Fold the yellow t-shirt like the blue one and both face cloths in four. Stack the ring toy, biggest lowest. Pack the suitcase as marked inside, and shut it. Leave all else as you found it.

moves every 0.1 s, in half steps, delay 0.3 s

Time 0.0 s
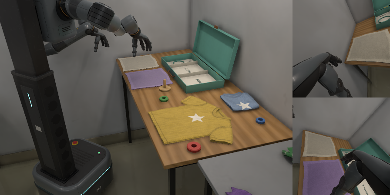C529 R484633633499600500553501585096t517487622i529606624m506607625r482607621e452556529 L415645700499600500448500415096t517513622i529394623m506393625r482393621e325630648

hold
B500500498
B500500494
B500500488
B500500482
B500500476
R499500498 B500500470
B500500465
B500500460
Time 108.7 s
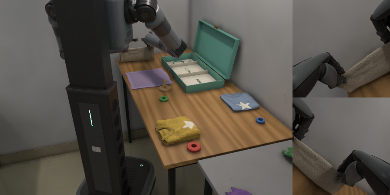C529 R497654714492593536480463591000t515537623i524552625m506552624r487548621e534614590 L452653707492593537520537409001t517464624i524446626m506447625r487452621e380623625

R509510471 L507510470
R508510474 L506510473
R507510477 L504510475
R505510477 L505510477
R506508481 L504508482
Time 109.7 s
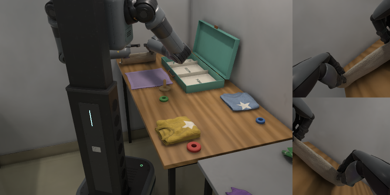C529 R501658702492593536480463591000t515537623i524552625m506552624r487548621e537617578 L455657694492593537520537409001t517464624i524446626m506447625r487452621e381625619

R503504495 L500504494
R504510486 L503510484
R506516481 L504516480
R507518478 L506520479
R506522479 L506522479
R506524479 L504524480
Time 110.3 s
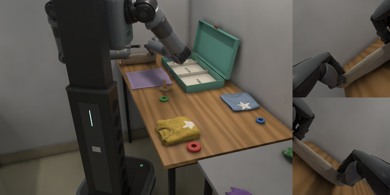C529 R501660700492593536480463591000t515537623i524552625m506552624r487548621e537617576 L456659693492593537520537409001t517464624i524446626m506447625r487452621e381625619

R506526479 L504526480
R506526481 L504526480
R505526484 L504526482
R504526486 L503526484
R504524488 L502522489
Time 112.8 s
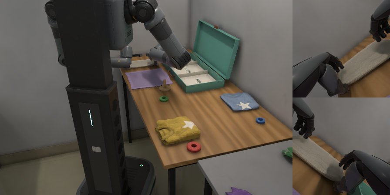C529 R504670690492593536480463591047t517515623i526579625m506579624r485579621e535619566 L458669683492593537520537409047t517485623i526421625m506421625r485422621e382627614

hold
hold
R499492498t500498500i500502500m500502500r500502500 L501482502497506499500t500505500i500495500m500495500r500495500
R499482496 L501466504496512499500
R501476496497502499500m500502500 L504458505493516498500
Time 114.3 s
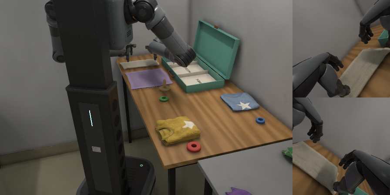C529 R505658686494594533482466593051t517513623i527580625m506581624r484581621e541615564 L462657686502597526485526405057t517490623i527417625m506417625r484416621e372623620

R510484473496502499500 L518498515492532503500
R511484471 L517500513492532503500
R512484468496500499500 L518498515492532503500
R513486464496500499500 L520498514491532503500
R513486464496502499500 L519500513491532503500
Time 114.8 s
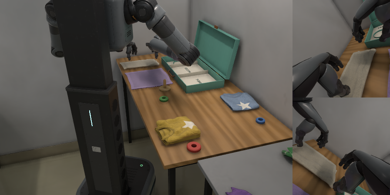C529 R507653680495595530484470594051t517513623i527580625m506581624r484581621e544612560 L467657690506598518457518412057t517490623i527417625m506417625r484416621e369618628

R513488464496502499500 L517500511492532503500
R513490464 L515498512493532504500
R511492465497500499500 L514498510493530504500
R512494466496500499500 L511500509494530502500
R510496467496502499500 L511502507494530502500
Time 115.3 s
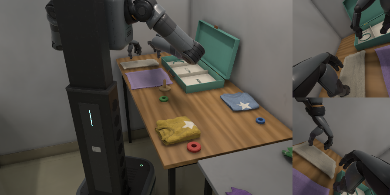C529 R511649670496596527485473595051t517513623i527580625m506581624r484581621e549607552 L472657693506599508432510428057t517490623i527417625m506417625r484416621e368612638

R509498470496502499500 L509504508497528503500
R507498470496502499500 L508506506499526503500
R507500472496502499500 L508510504499526503500
R506500475496502499500 L508510504497526503500
R507500477494502500500 L506510504497524503500
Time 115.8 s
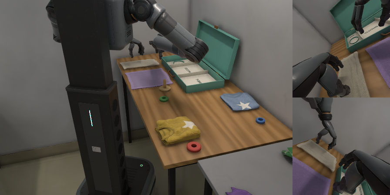C529 R513648661497597523486476596051t517513623i527580625m506581624r484581621e551602544 L475657695504600503414505449057t517490623i527417625m506417625r484416621e369603647

R507500477494502500500 L506510504499522503500
R506500479496502499500 L505510503499520503500
R504500482496502499500 L504508501499518503500e513480519
R505500484496502499500 L504506501499516503500
R502500489497502499500
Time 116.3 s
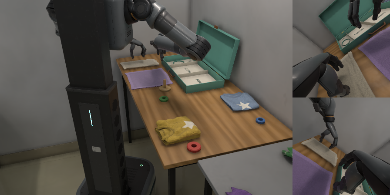C529 R515648654497598519488481597051t517513623i527580625m506581624r484581621e552598538 L477660696501600500405501470057t517490623i527417625m506417625r484416621e372597653

R501500496 L500502500
L500502500500500500500
L500500500
L500500500
L501508502
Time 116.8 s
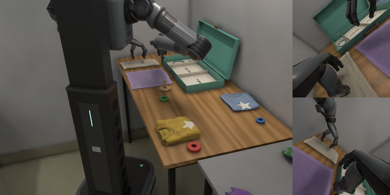C529 R516648651498599517489483598051t517513623i527580625m506581624r484581621e552596536 L478662696500600500402500478057t517490623i527417625m506417625r484416621e375594656

L503516503
L505520503500502500500
L503524503
L503526503
L503528501
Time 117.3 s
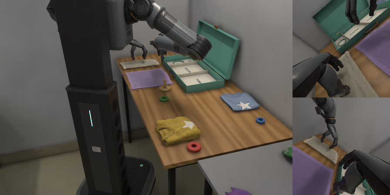C529 R516648651498599517489483598051t517513623i527580625m506581624r484581621e552596536 L478664696500600499402500479057t517490623i527417625m506416625r484416621e376595656

L500526500
L500524500
L500522500
L500518500
L500510500
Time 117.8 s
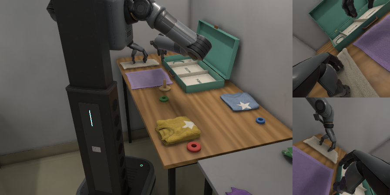C529 R516648651498599517489483598051t517513623i527580625m506581624r484581621e552596536 L479671697500600499402500479057t517490623i527417625m506417625r484416621e379597655

L498508501
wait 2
Lt500496500i500503500m500502500r500503500
Lt500494500i500505500m500505500r500505500
hold
Lt500495500i500505500m500505500r500505500
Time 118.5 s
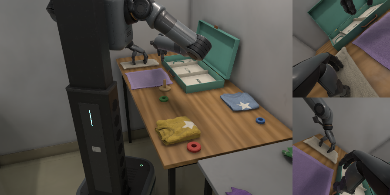C529 R516648651498599517489483598051t517513623i527580625m506581624r484581621e552596536 L479673697501600500402501479057t517490623i527417625m506417624r484416621e380598654

Lt500495500i500505500m500505500r500505500
Li500505500r500505500
Lt500496500i500505500m500504500r500505500
L497508499t500496500i500505500m500504500r500505500
Lt500495500i500505500m500504500r500505500
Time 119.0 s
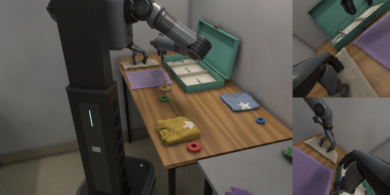C529 R516648651498599517489483598051t517513623i527580625m506581624r484581621e552596536 L479673697501600500402501479046t517485624i526423625m506423624r485424621e380598654

Li500505500m500504501r500505500
Lt500495500i500505500m500504501r500505500
Lt500495500i500505500m500504500r500505500
Lt500495500i499505500m500505500r500505500
Lt500494500i499506500m500505500r500505500
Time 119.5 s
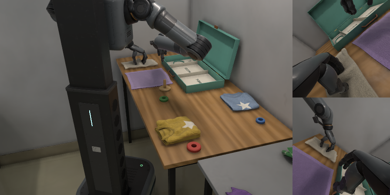C529 R516648651498599517489483598051t517513623i527580625m506581624r484581621e552596536 L479673697501600500402501479036t516481624i526429625m506429625r485431621e380598654

Lt501494500i499506500m500505500r500506500
Lt501494500i499506500m500505500r501506500
Lt501494499i499507499m500505500r501506500
Lt500493499i499507499m500505500r501506500
Li499507499m500505500r501506500
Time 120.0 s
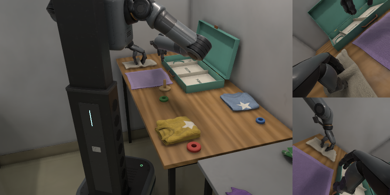C529 R516648651498599517489483598051t517513623i527580625m506581624r484581621e552596536 L479673697501600500402501479023t516476624i525436625m506436624r486439621e380598654

Lm500504500r501506499
Lt500499500i500502500m500505500r501506499
Lm500505500r500505499
Lm500505500
Lm500505500
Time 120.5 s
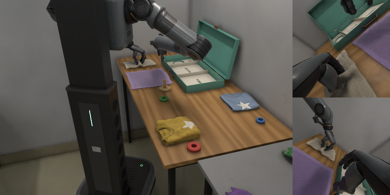C529 R516648651498599517489483598051t517513623i527580625m506581624r484581621e552596536 L479673697501600500402501479014t516473624i525442625m506442624r487448621e380598654

Lm500506500
Lt501490498i500505499m500503499r500499500
Lt503474492i499513495m500506496r500500501
Lt505462485i498520491m500510494
Lt506460482i498522490m500512494r500501500
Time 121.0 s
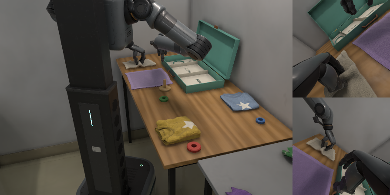C529 R516648651498599517489483598051t517513623i527580625m506581624r484581621e552596536 L479673697501600500402501479012t516474624i524442625m506447626r487452621e380598654

Lm500512494
Li498520490m500513493r500501499
Lt507462482i498521490m500514493
hold
Li498522490m500515493
Lt507462481
Lt507461481i498522489
Li498522489m500516493
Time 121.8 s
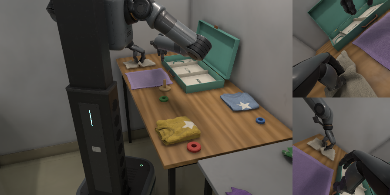C529 R516648651498599517489483598051t517513623i527580625m506581624r484581621e552596536 L479673697501600500402501479004t515467623i524447625m506446625r487451621e380598654

hold
Lt507460481
Li498523489
hold
Lt507459480m500516492
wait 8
L496496499500500500500
L496482499499500498500
L498470501501500496500i498523489
L501458502501500496500
L502452499502500493500
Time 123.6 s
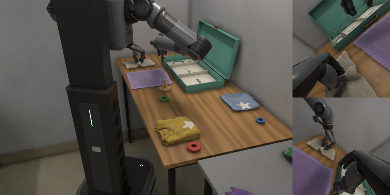C529 R516648651498599517489483598051t517513623i527580625m506581624r484581621e552596536 L479672697501600500402501479004t515468624i524448625m506447626r487452621e379598654

L504448501502500489500m500517491
L510446503502500487500i498523488
L515444506503500484500
L523446505504500482500t508458479
L527452506504500482500t508458480
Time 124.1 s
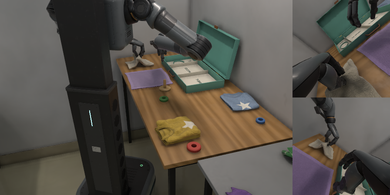C529 R516648651498599517489483598051t517513623i527580625m506581624r484581621e552596536 L480660697509600502403509479004t515468624i524448625m506448626r487452621e374596655

L530464509504502482500
L530476509502502482500
L533482510503500484500e513502502
L533486510503500484500i498524488e518504502
R500500500 L532492508504500486500e519506500
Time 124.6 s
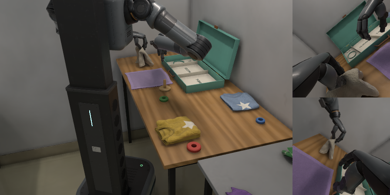C529 R516648651498599517489483598051t517513623i527580625m506581624r484581621e552596536 L487648699525597505405525480004t515468624i524448625m506447627r487452621e373595655

L527496506502500489500
L516498503
Lt508459480
hold
L500500500
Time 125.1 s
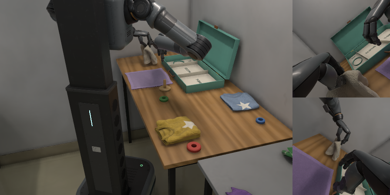C529 R516648651498599517489483598051t517513623i527580625m506581624r484581621e552596536 L496645701536593507409537481003t515467624i524447625m506447627r487452621e377596655

hold
hold
hold
hold
hold
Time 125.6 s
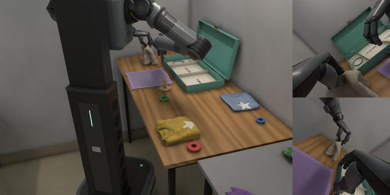C529 R516648651498599517489483598051t517513623i527580625m506581624r484581621e552596536 L496645702536593507409537481003t515467624i524447625m506447627r487452621e378596655

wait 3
L493506498501500497500
L489512498
L484516495501500497500
L481516494
L479516494501500496500
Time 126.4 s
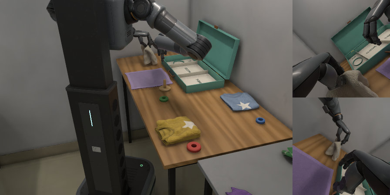C529 R516648651498599517489483598051t517513623i527580625m506581624r484581621e552596536 L495646701537593508409538481003t515467624i524447626m506447627r487452621e377597655

L478516493
L474514492499500498500
L472510493
L470510491
L468510492
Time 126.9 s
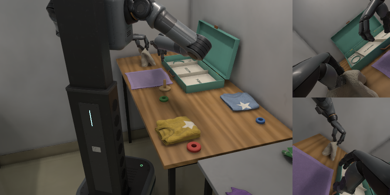C529 R516648651498599517489483598051t517513623i527580625m506581624r484581621e552596536 L490650700540591508410540481003t515467624i524447626m506446627r487452621e373598653

L465508491
L465510491
L468510492
L470510491
L471510491
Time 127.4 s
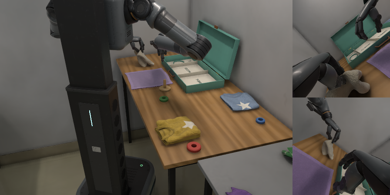C529 R516648651498599517489483598051t517513623i527580625m506581624r484581621e552596536 L481653698540591508411541481003t515467624i524447626m506446627r487452621e365597650

L475510494
L477508493
L477508495
L479508494
L484506495
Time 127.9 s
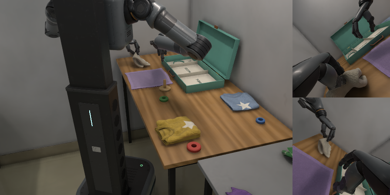C529 R516648651498599517489483598051t517513623i527580625m506581624r484581621e552596536 L473655696540591508411541481003t515467624i524447626m506446627r487452621e359595648

L492502496
L497500499
hold
hold
L495504497501500496500
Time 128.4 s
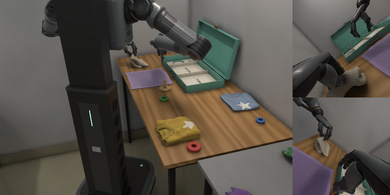C529 R516648651498599517489483598051t517513623i527580625m506581624r484581621e552596536 L469657695540591508410541481003t515467624i524447626m506446627r487452621e355594647

L489508498502500489500
L486512496504500486500e488518479
L484512497503498484500e489554449
L483516493502500482500t508459480e494564439
L482514496504500480500e500558439
L481516494506500479500
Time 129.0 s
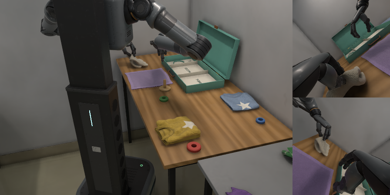C529 R516648651498599517489483598051t517513623i527580625m506581624r484581621e552596536 L468658695545589510413546482003t515466624i524447626m506446627r487452621e353594646

L479518494506500479500
L480520496506500479500
L482520496505500477500
L484520495505500477500i498526487
L484520497506500479500
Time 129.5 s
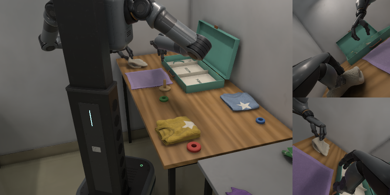C529 R516648651498599517489483598051t517513623i527580625m506581624r484581621e552596536 L463662693561579512423562483003t515466624i524447626m506446628r487452621e354611629

L484522497504500482500
L484520495505500484500
L482518496504500486500
L482516496502500489500
L488510496502500493500
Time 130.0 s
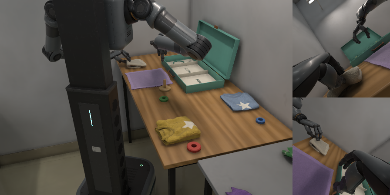C529 R516648651498599517489483598051t517513623i527580625m506581624r484581621e552596536 L459667692575564516437576486003t514465624i524446626m506445628r487452621e362621617

hold
hold
hold
L496500499501502497500
L491500499500500494500
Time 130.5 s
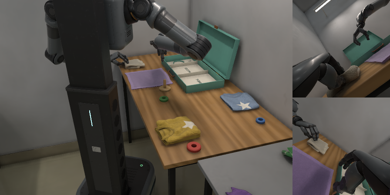C529 R516648651498599517489483598051t517513623i527580625m506581624r484581621e552596536 L455670691580558517444582488003t514465624i524446626m506445628r487452621e366623614

L489500498502500493500
L488502496502500493500
L486502496501500491500
L486502496501500491500
L484502495503500490500
L482504496503500490500
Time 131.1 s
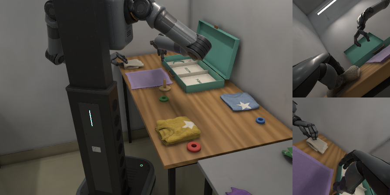C529 R516648651498599517489483598051t517513623i527580625m506581624r484581621e552596536 L453670691582554518447584489003t514465623i524446626m506445628r487452621e367624613

L479504494502500489500
L479504494502500489500
L479506494502502489500
L479506494501502489500
L479508494501500491500i498527487
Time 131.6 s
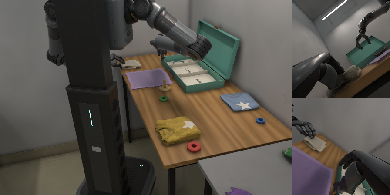C529 R516648651498599517489483598051t517513623i527580625m506581624r484581621e552596536 L448671689587546519455589491003t514465623i524446626m506445628r487452621e369625613

L479510494501500491500
L482512496501500491500
L484514497502500493500
L489516498
L492516496
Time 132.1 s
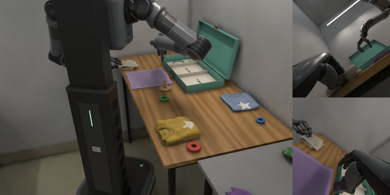C529 R516648651498599517489483598051t517513623i527580625m506581624r484581621e552596536 L443673688591537519464593492003t514464623i524446626m506445628r487451621e371625614

L495510497r500506497
hold
hold
hold
Lt507462481i498527487m500520489r500505498
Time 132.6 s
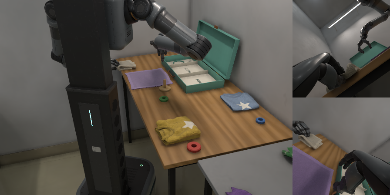C529 R516648651498599517489483598051t517513623i527580625m506581624r484581621e552596536 L440675687592534519467594493003t514464623i524446626m506444629r487449622e373624617

L497506499t505475490i499515494m500509494r500496500
Lt503502499i501492499m500489498r498479502
L498504501t502522501i502479500m500477497r497471500
L498500501t502526500i502475498m500479497r498475499
Lt501522499i502478497m500484497r499487498
Lt500508500i501491499m500494499r500495499e490498501
L498496501t500501500i500498500
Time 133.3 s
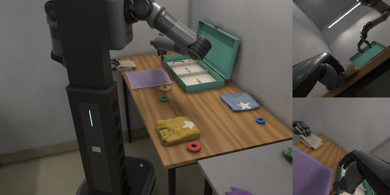C529 R516648651498599517489483598051t517513623i527580625m506581624r484581621e552596536 L440676687592534519467594493018t516469623i525437626m506433627r486432622e373625617

L498496501i500502501
L499498498
L499498498
hold
L498498501
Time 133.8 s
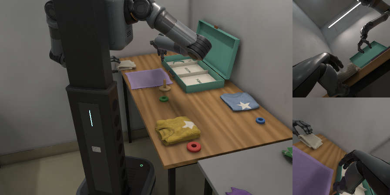C529 R516648651498599517489483598051t517513623i527580625m506581624r484581621e552596536 L439675687592534519466594493053t517488624i527419625m506419625r484419621e371624616

L498498501
hold
hold
hold
Le512504492
